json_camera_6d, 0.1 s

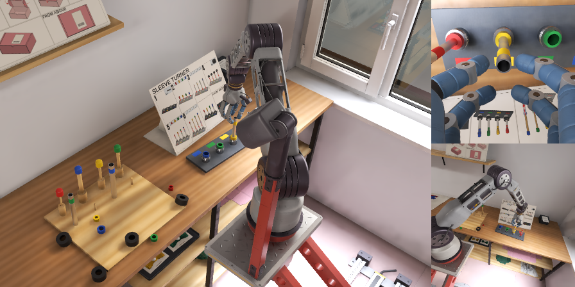R 68 -112 2096, -5 76 65, -70 44 -56, 25, tips 18 -21 146, 18 20 146, -18 16 144, -18 -16 144. Base. Camera 1425, 6 -75 -65
{"arm": {"position": [0.068, -0.112, 2.096], "rotation": [0.711, 0.487, -0.507, -0.701, 0.436, -0.564], "gripper": 0.025, "thumb": [0.018, -0.021, 0.146], "index": [0.018, 0.020, 0.146], "middle": [-0.018, 0.016, 0.144], "ring": [-0.018, -0.016, 0.144]}, "base": [0.000, 0.000, 0.000]}

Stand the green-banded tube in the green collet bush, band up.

{"arm": {"position": [0.068, -0.112, 2.096], "rotation": [0.711, 0.487, -0.507, -0.701, 0.436, -0.565], "gripper": 0.027, "thumb": [0.018, -0.022, 0.146], "index": [0.018, 0.022, 0.146], "middle": [-0.018, 0.021, 0.146], "ring": [-0.018, -0.021, 0.146]}, "base": [0.000, 0.000, 0.000]}
